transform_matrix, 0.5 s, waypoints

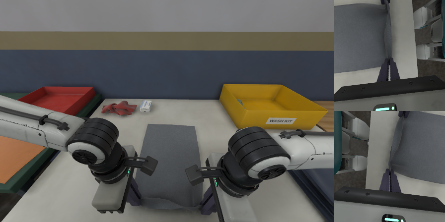R 283 -108 30, 2 12 -99, 100 -3 1, 4. L 305 91 28, 1 -12 -99, -100 3 -1, 6. Base. Head 0 35. Camera 158 0 449, 81 0 -58, 0 -100 0
right matrix: 0.030 0.999 0.018 0.283 0.993 -0.032 0.116 -0.108 0.117 0.014 -0.993 0.030; gripper: 0.004
left matrix: -0.032 -0.999 0.011 0.305 -0.992 0.031 -0.119 0.091 0.118 -0.014 -0.993 0.028; gripper: 0.006
base: 0.000 0.000 0.000
head: -0.001 0.619

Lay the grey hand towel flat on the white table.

right matrix: 0.032 0.999 0.013 0.278 0.993 -0.033 0.117 -0.107 0.117 0.009 -0.993 0.024; gripper: 0.009
left matrix: -0.031 -1.000 0.005 0.301 -0.992 0.030 -0.118 0.092 0.118 -0.009 -0.993 0.024; gripper: 0.009
head: -0.009 0.615
